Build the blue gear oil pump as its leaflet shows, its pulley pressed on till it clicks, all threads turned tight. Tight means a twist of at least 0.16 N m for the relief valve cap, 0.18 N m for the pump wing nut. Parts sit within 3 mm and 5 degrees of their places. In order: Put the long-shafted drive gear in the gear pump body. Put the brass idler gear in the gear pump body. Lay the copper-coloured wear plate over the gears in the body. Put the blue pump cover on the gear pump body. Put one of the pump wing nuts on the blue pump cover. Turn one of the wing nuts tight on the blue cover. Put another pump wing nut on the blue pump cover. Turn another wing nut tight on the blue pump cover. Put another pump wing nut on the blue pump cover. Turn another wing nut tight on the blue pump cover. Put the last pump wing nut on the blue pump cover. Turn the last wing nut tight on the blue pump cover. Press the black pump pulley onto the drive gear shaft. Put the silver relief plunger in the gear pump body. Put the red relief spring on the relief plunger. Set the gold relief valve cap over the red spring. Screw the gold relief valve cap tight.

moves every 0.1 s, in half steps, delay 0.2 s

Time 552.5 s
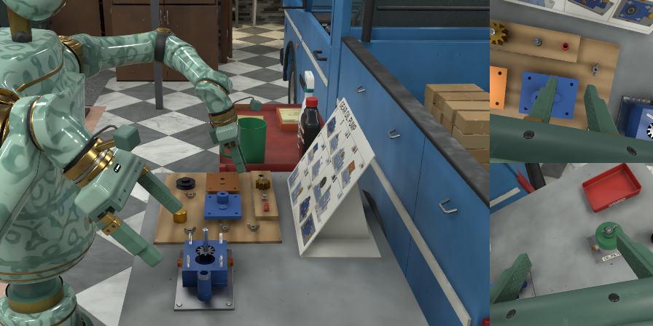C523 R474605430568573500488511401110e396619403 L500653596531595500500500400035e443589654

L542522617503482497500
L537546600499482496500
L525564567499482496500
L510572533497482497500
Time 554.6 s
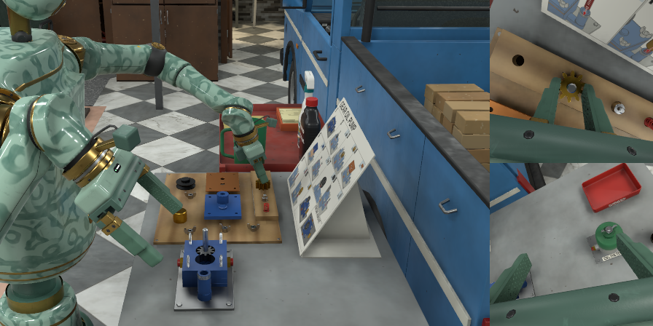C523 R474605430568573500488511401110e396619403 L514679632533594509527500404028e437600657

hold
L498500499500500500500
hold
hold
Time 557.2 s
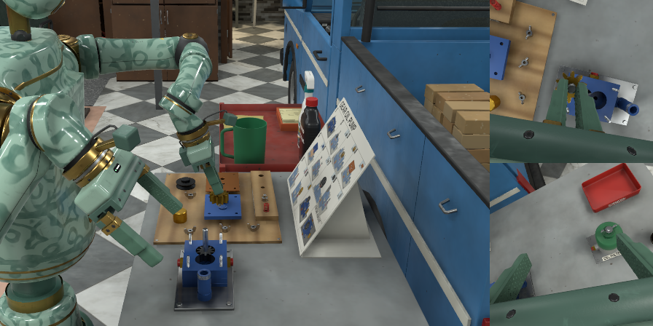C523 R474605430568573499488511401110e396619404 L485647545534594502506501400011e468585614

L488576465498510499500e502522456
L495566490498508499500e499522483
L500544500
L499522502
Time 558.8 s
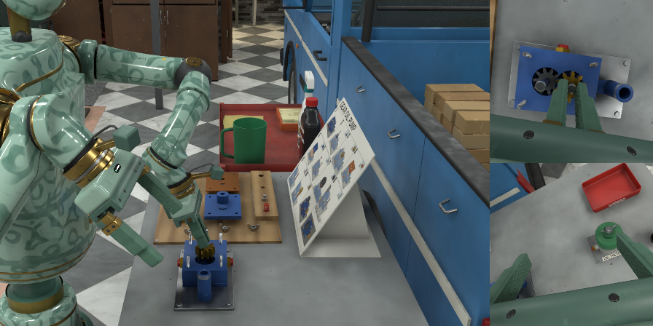C523 R474605430568573500488511401110e396619403 L479669528534594499497500400011e470594596

L500508500
L497508501e501494492
L497508501e501490490
L500508500e501492496
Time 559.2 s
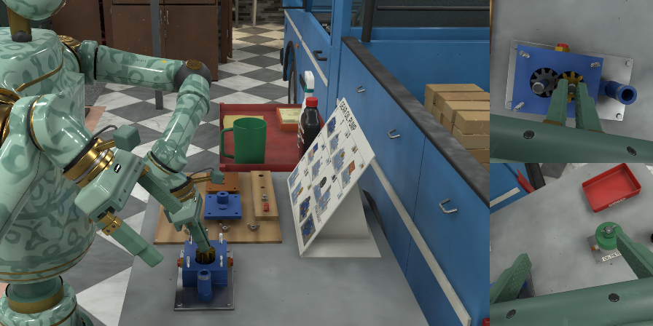C523 R474605430568573500488511401110e396619403 L479671527534594499497500400011e469596595

L500508500e501500498
L499508502e499504496
L499510502
L500508500
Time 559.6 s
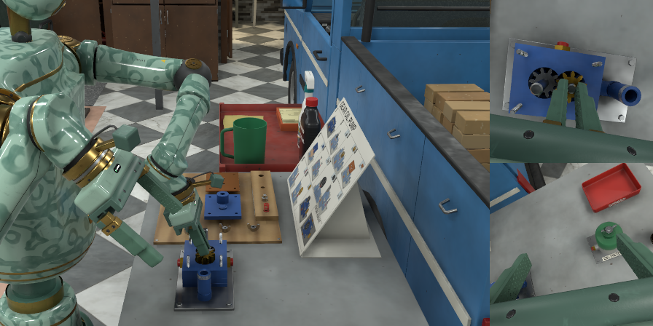C523 R474605430568573500488511401110e396619403 L479674527534594499497500400011e470595594

L500510500
L500510500
L499510502
L500508500
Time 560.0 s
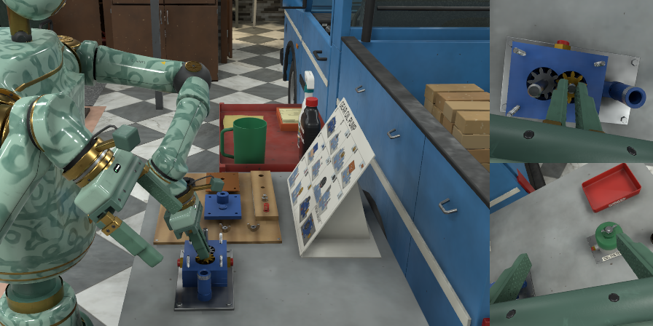C523 R474605430568573500488511401110e396619403 L479676527534594499497500400011e469596594

hold
hold
hold
L500502500499500502512
L500498500
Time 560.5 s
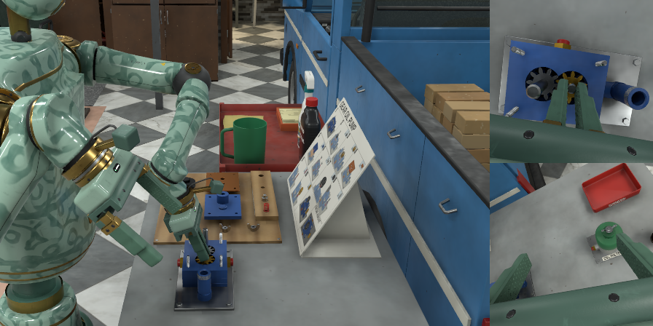C523 R473605430568573500488511401110e396619403 L479677527535594499497500400011e469597593

L497482501
L497460501
L497434501
L501410504502502501506
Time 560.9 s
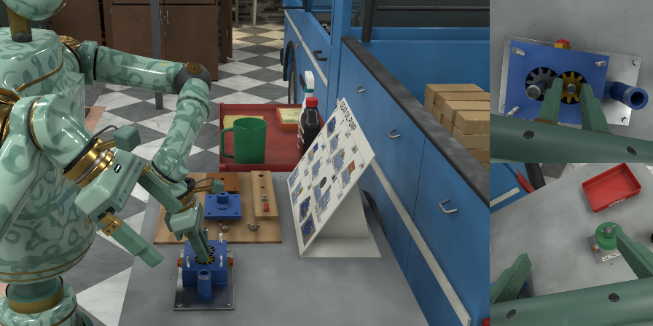C523 R474605430568573500488511401110e396619403 L479676527534594498497500400023e469596594

L501400530501508503500
L500406559500516506513
L503438594501528509500
L505474619504536508513
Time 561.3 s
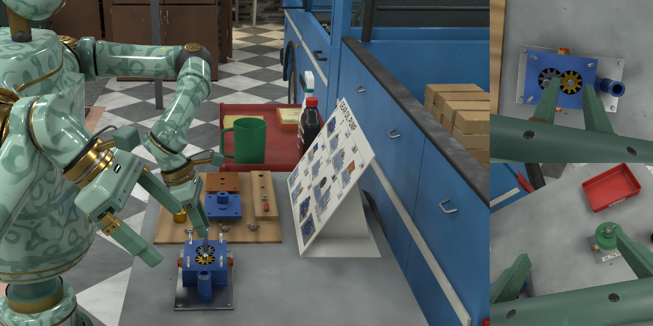C523 R474605430568573500488511401110e396619403 L479658530533594498494500400029e470585599

L507496633507538504500
L507500635510538501514
L507500635515538499500
L508498637518538497513
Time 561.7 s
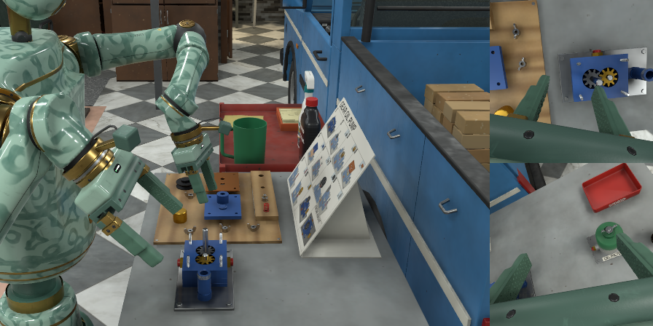C523 R474605430568573500488511401110e396619403 L481650553529596492470501405055e463577626

L508500639522538497500e420474590
L508500639526536498513
L508498637527536500500
L508498637525536502513
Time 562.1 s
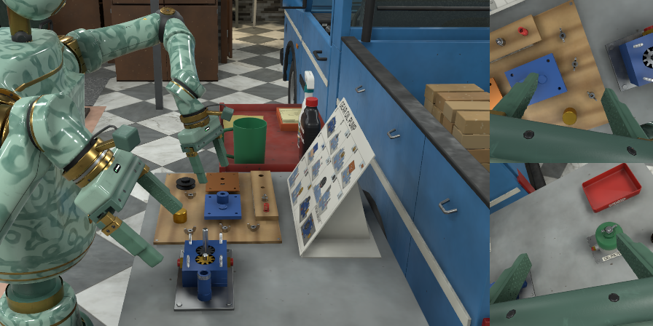C523 R474605430568573500488511401110e396619403 L482650581529596495445512418082e447573649

L508500637525536502500e411526560
L508502639526534504500e414540552
L508508639525536508500e424534539
L506518630518536514500e438532524
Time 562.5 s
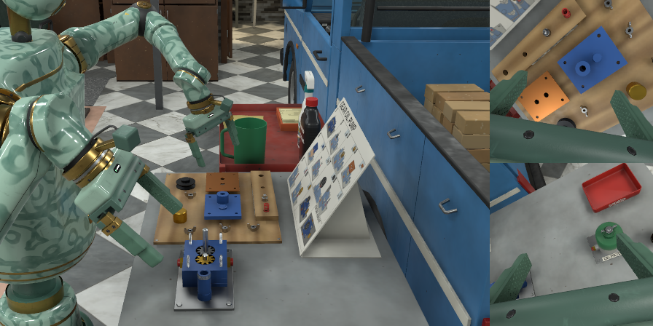C523 R474605430568573500488511401110e396619403 L484650610529596503425525439108e428574663

L502550604513538519500
L499584575507538523500
L497594541500538527500
L494586513495538528500e545522483
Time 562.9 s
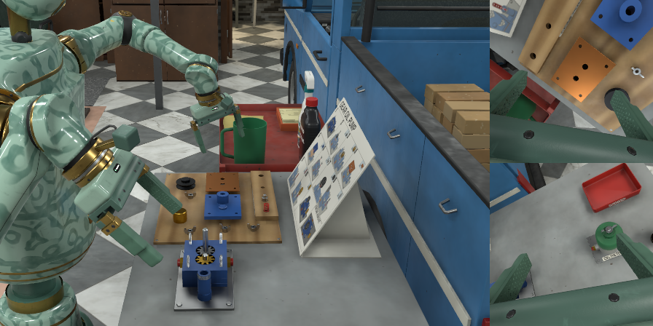C523 R473605430568573500488511401110e396619403 L485655636523597508409524466108e416581669

L494564500495532523500
L494542498494522519500
L496520499497512510500
hold
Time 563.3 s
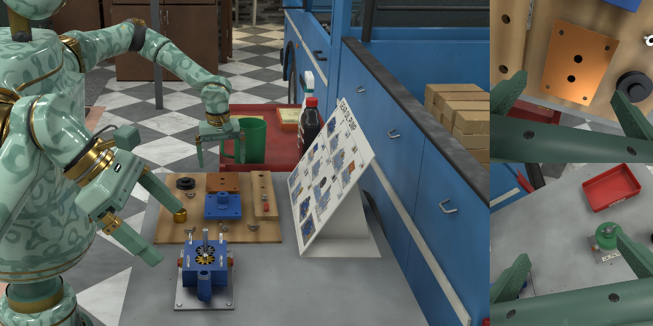C523 R474605430568573500488511401110e396619403 L485673641505600502400505492108e424585666

L500500500500500500500
hold
hold
L501510496
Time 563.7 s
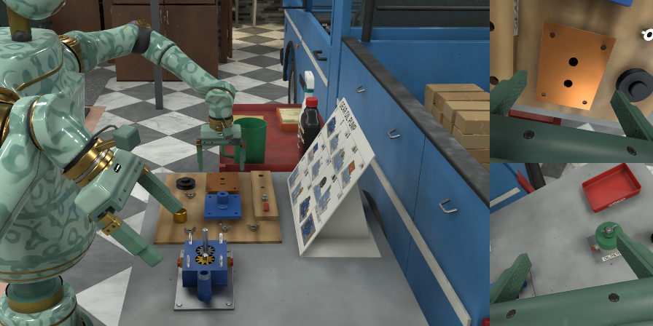C523 R473605430568573500488511401110e396619404 L484676641500600500400500497108e426586665

L502522494
L502534494
L501540498
L500536500
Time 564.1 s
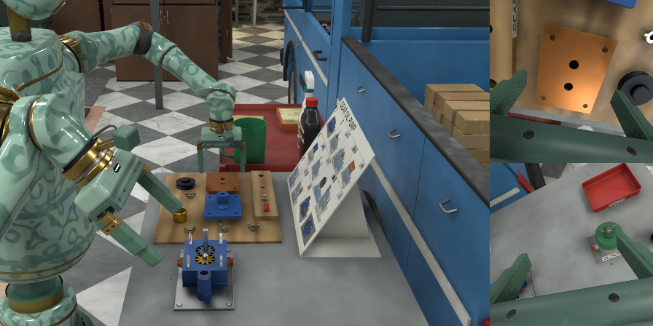C523 R473605430568573500488511401110e396619403 L485679640500600500400500497108e428587665

L500524500
L498512499
hold
hold
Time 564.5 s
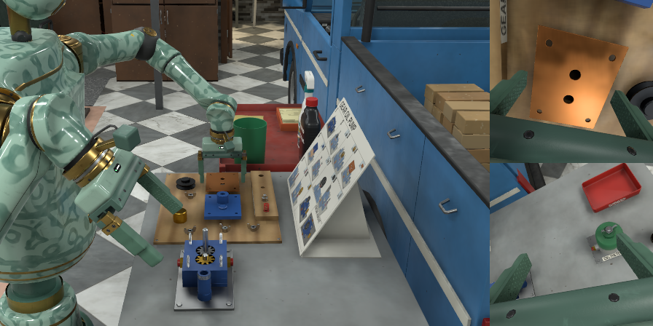C523 R474605430568573500488511401110e396619403 L485686640500600500400500496108e430590663

hold
L500498500500500500460
L500498500500500500460
L500500500500500500460
L500500500500500500490
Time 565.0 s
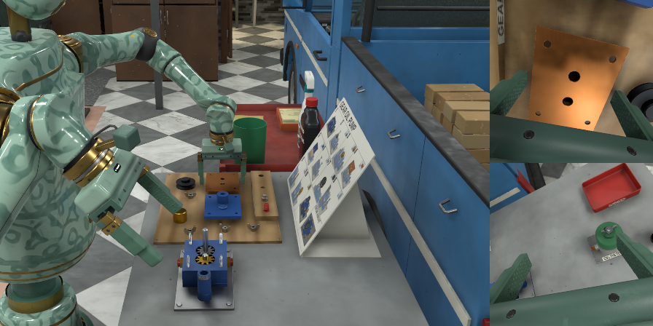C523 R474605430568573500488511401110e396619403 L485686640500600500400500496100e430590663

L500500500500500500490
L500500500500500500490
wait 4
L500482500
L500462500
L500432500
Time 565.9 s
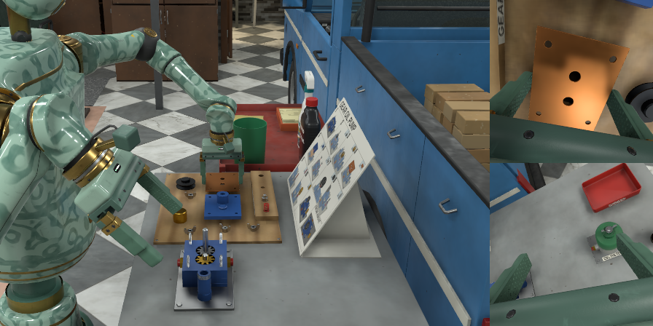C523 R474605430568573500488511401110e396619404 L485686640500600500400500496096e430590663

L499406497
L500388487
L504384470500498500500
L507410433
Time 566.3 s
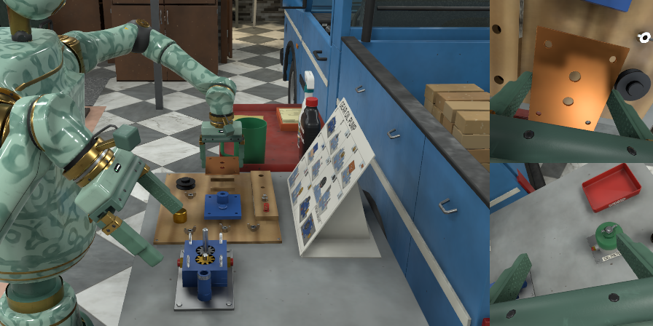C523 R474605430568573500488511401110e396619403 L485670640500600500400500497096e426585666

L510442396e551470472
L513472374e572476458
L513490370e580486448
L511498367
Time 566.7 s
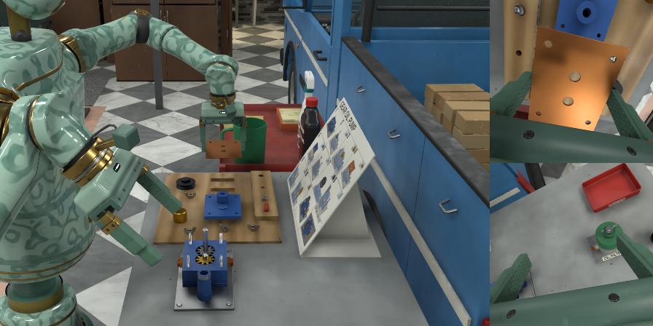C523 R473605430568573499488511401110e396619403 L486654623500600500400500496096e429578664

L511498367
L511498367
L512498367
L513498368
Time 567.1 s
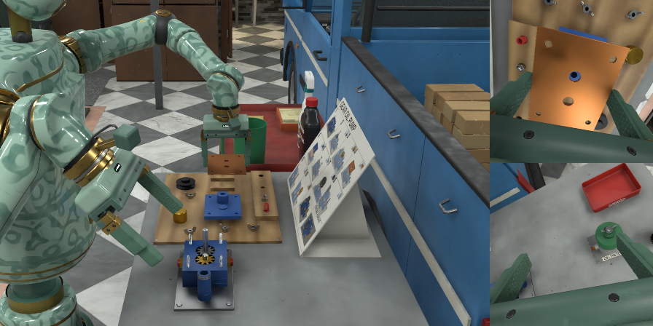C523 R474605430568573499488511401110e396618403 L489654596500600501400500496096e446576651

L512498367
L510498371
L510498377499500497500
L510512398
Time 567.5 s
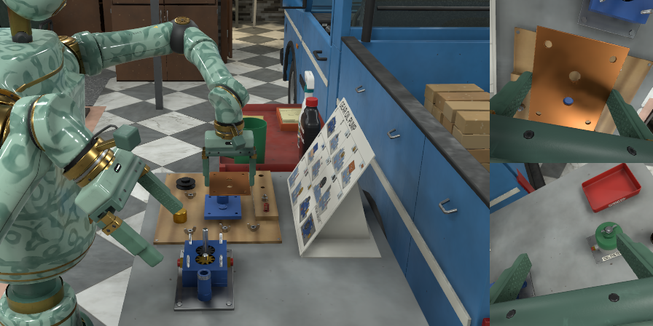C523 R474605430568573499488511401110e396619403 L491654568499600501400499496096e461577632

L508526425
L503532457
L501530484
L501520496
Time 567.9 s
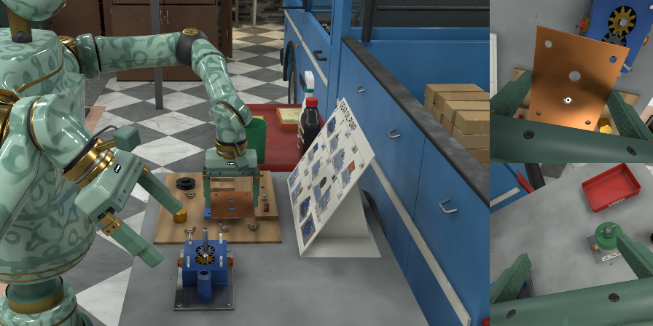C523 R474605430568573500488511401110e396619403 L493658549500600501400500496096e468581613

hold
hold
hold
hold
L489498490
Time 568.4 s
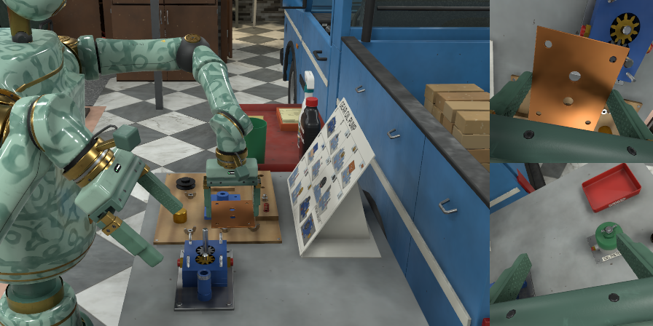C523 R474605430568573500488511401110e396619403 L494662547500600500400500496096e469584611

L478500478
L464500463
L455502452
L450502448
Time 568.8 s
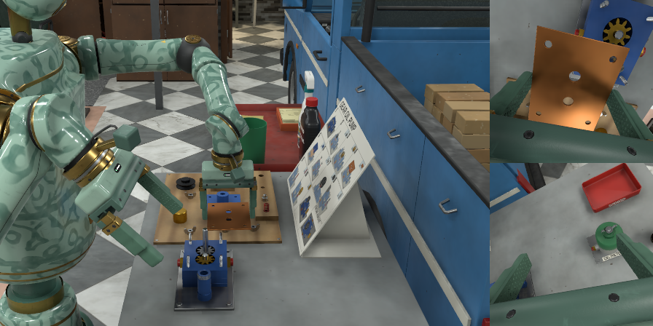C523 R474605430568573500488511401110e396619403 L491662544500600500400500496096e469584609

L453502451498502499500
L464502463
L474504475
L487502487
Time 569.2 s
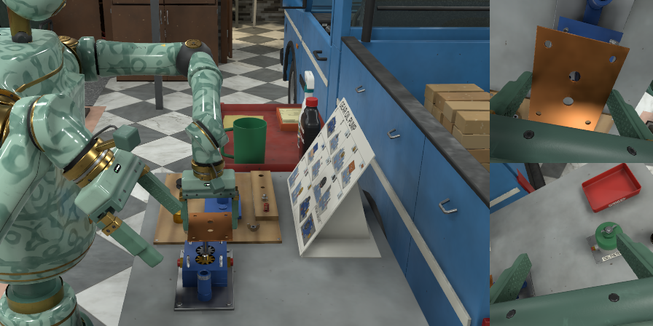C523 R474605430568573500488511401110e396619403 L481663534500600500400500497096e470585602

hold
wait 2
L499500502
L499504502
L500508500
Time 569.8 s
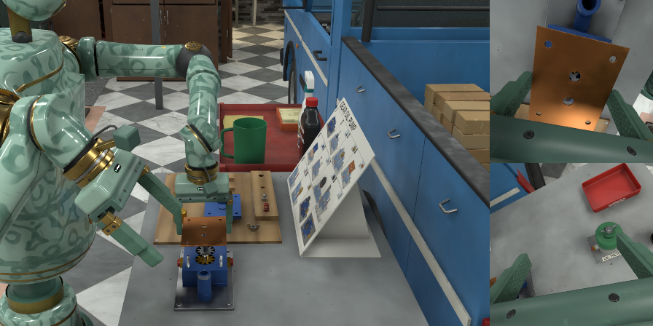C523 R474605430568573500488511401110e396619403 L478664532500600500400500497096e470586599

L498510499
L498510499
L498508499
L500508500
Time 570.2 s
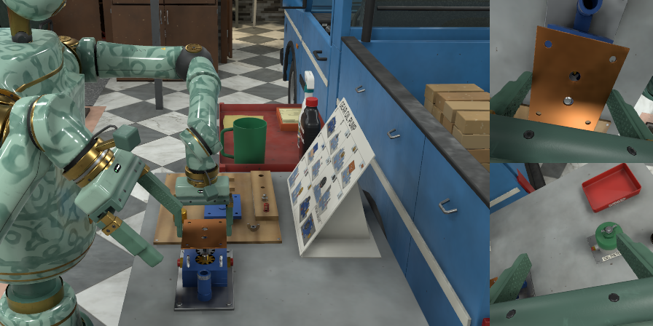C523 R474605430568573500488511401110e396619403 L478666532500600500400500497096e470588599

L499508502
L497508501
L498510499
L498510499
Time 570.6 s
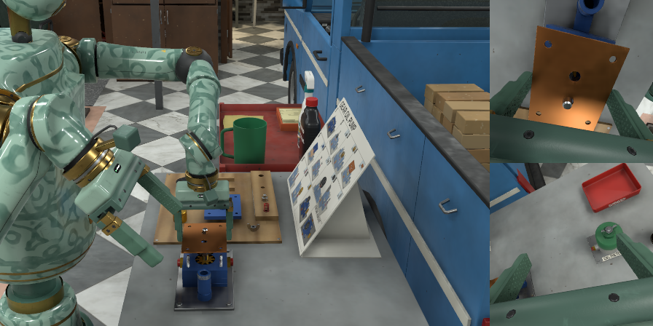C523 R474605430568573500488511401110e396619403 L479668532500600500400500497096e470589599

L500508500
L499508502
L497508501
L498510499
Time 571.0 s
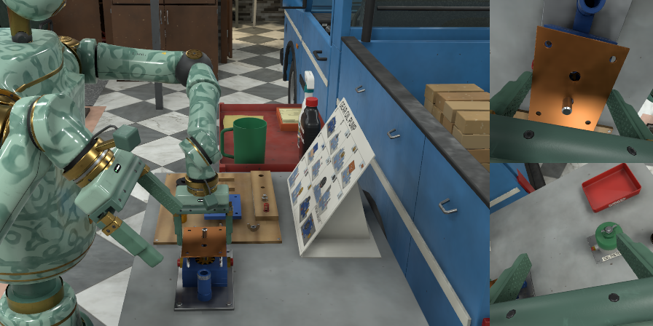C523 R474605430568573500488511401110e396619403 L478671532500600500400500496096e470591599

L498510499
L498510499
L498508499
L497508501
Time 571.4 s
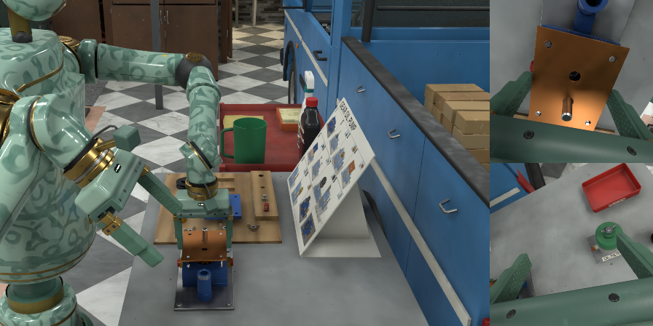C523 R474605430568573500488511401110e396619403 L479673532500600500400500497096e470592598

L497508501
L498508499
L498508499
L498510499
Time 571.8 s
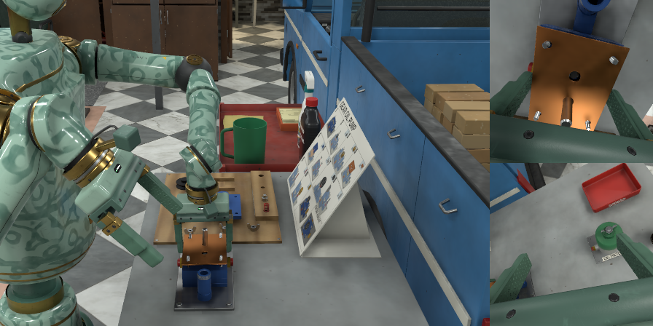C523 R474605430568573500488511401110e396619403 L478676532500600500400500497096e470594598

L497510501
L497506501
hold
hold
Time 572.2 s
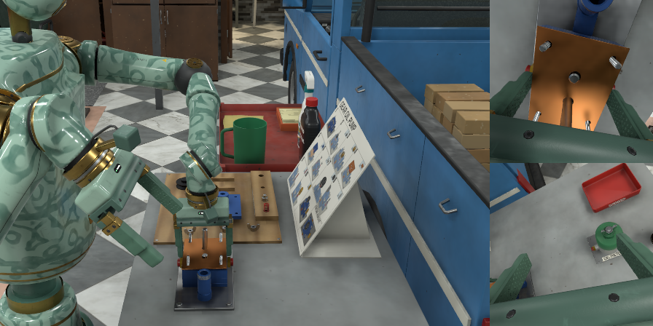C523 R474605430568573500488511401110e396619403 L478678531500600500400500496096e470596597

hold
L500498500500500500500
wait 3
L499500502500500500511
hold
L497500501499500502500
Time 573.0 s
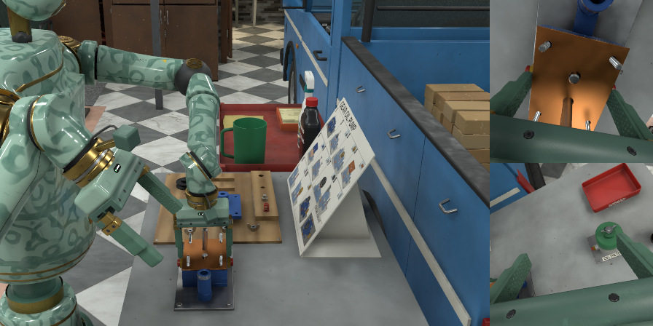C523 R474605430568573500488511401110e396619403 L478678531501600500400501496096e470596597

hold
L500492500
L500478500
L500456500499496497496
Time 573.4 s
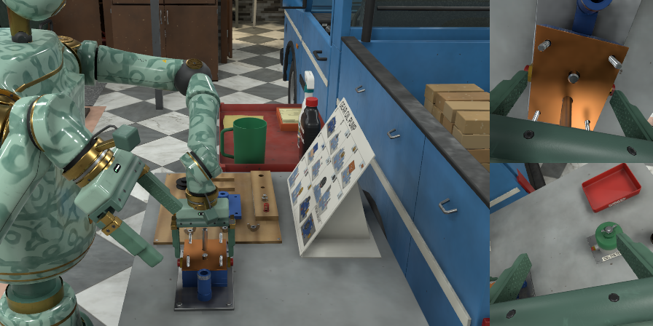C523 R474605430568573500488511401110e396619403 L478678532500600500400500496107e470596598

L502428501494486492500
L505410510488476484492
L507404538484464478500
L509416570482456477491
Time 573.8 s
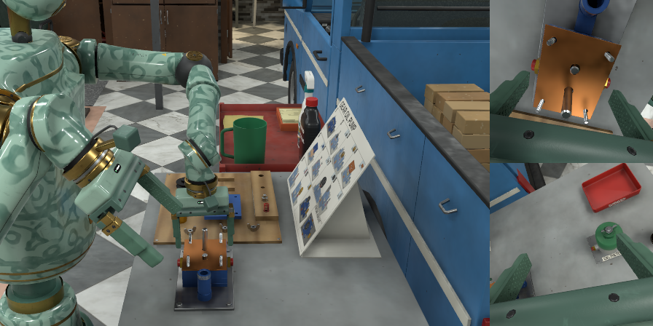C523 R474605430568573500488511401110e396619403 L479669532503600498400502492103e470590600

L511448602483454482500
L513480622485454487491
L510496631492454493500
L507500633497454497491
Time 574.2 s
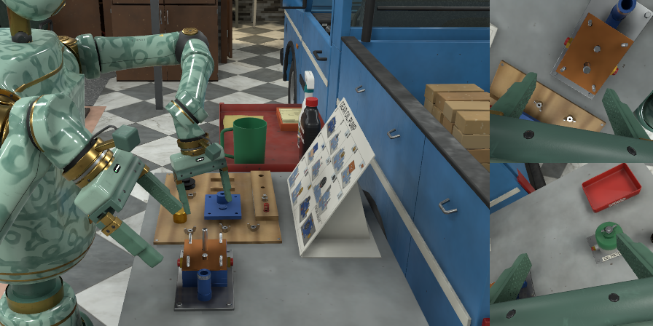C523 R473605430568573500488511401110e396619403 L481653545520597490409515462085e466581620

L507500633498452499500
L509502635497452501493
L508504637497452501500
L507516628497452501500
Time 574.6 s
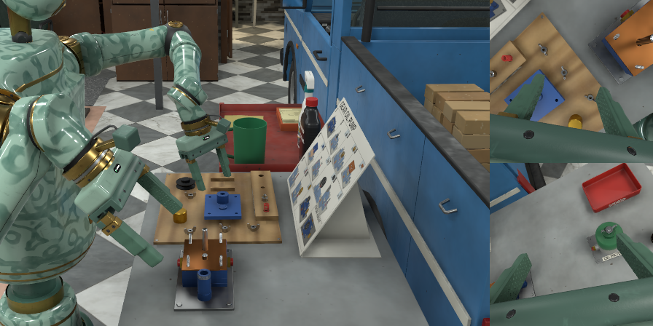C523 R474605430568573500488511401110e396619403 L483652573527596493427516433067e453582645

L504542611495454503500
L504566585491454503500
L502576551485454499500
L500570519484460497500
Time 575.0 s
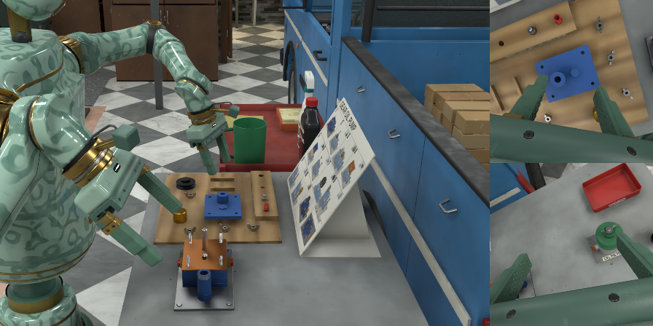C523 R473605430568573500488511401110e396619403 L485656599527596499454512412060e436586660

L499554504486468498500
L498534499490478497500
L498516499494490498500
hold
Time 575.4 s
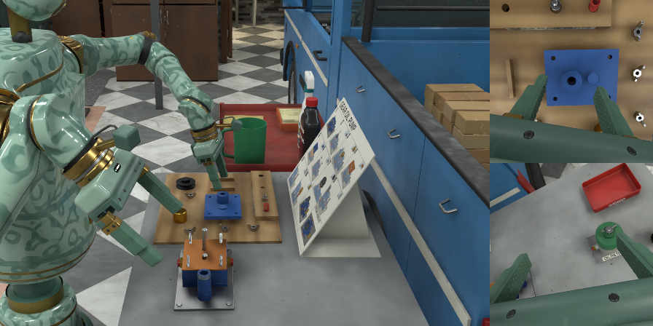C523 R474605430568573500488511401110e396619403 L485670606528596497482502402060e431594662

hold
hold
hold
L503508499501500498490
L504520499501500498487e511502493
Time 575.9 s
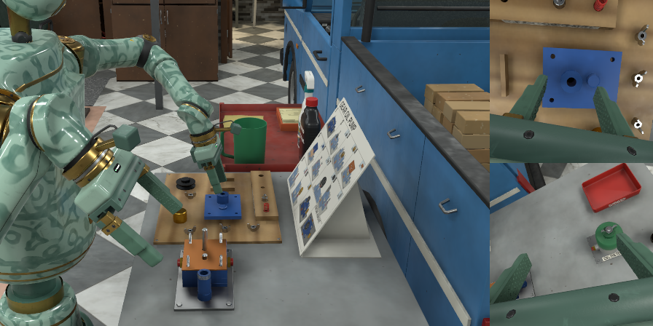C523 R474605430568573500488511401110e396619403 L485672606529596496487500401060e430595663

L504530499
L502532501
L498530499
L498522499
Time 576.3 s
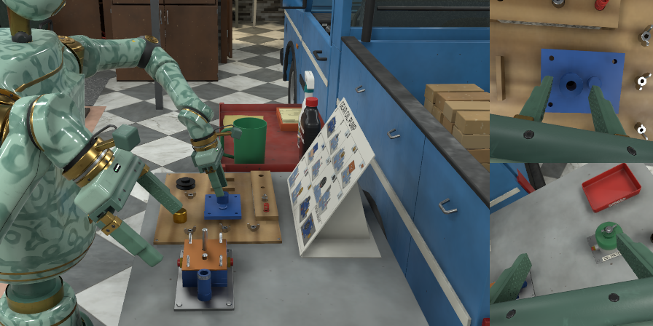C523 R474605430568573500488511401110e396619403 L486676605530595496487500401047e432596661

L500510500
hold
hold
L498500499500500500460
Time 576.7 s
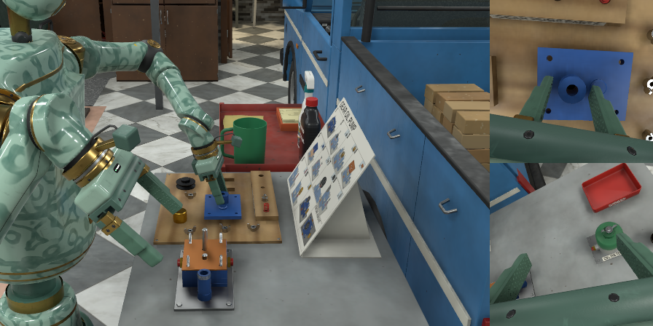C523 R474605430568573500488511401110e396619403 L486681605529595496487500401047e433598661

L498500499500500500460
L500500500500500500460
hold
hold
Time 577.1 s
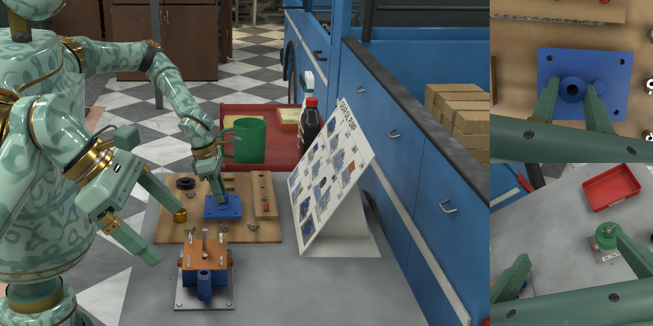C523 R473605430568573500488511401110e396619403 L486681605530595496487500401031e433598661

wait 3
L499480502
L499454502
L500420500
L501392492
L498382466
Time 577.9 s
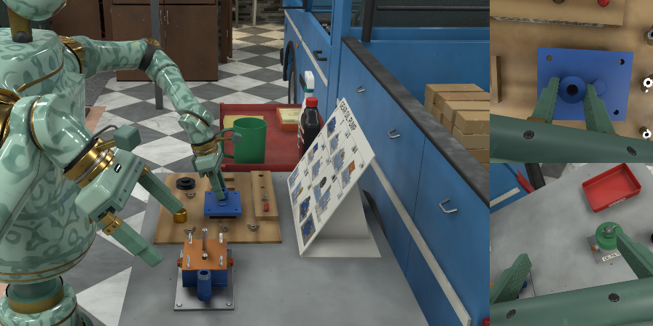C523 R474605430568573500488511401110e396619403 L486677606529596497487500401031e432596661

L494392433
L490428396e575466451
L486466369
L485488358
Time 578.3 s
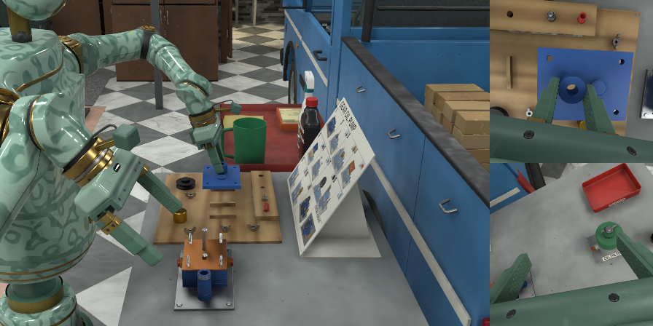C523 R473605430568573500488511401110e396619403 L485655599529596496487500401031e434588661

L484496360498500499500
L485502377
L486508401
L492520441
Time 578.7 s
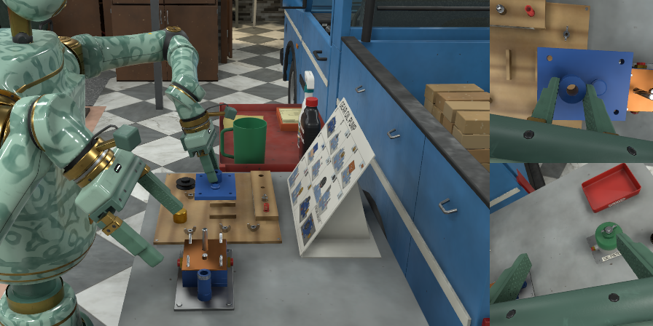C523 R474605430568573499488511401110e396618403 L482651570529596497487501401031e455586642

L495528475
L497520495
hold
hold
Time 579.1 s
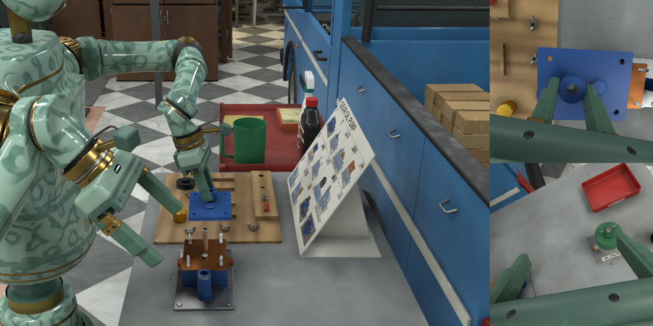C523 R474605430568573500488511401110e396619403 L481655556529596497487501401031e463590628

hold
hold
L498498487
L497500472
